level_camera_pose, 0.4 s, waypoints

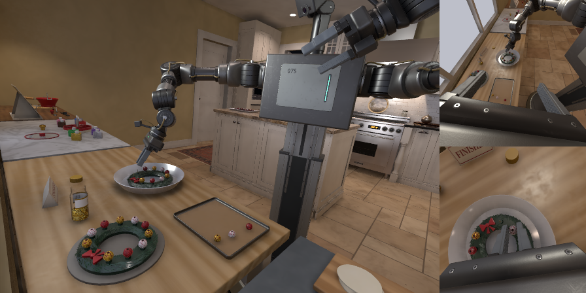R -299 317 859, -45 87 -22, -44 0 90, 18. L 229 -88 576, -69 56 47, 67 22 71, 110. Camera 389, 2 25 97, 100 -9 0
R425579465455587478456500590018 L557478394431556547567522571110

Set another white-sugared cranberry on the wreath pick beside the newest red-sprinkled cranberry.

R423585464455587478456500590016
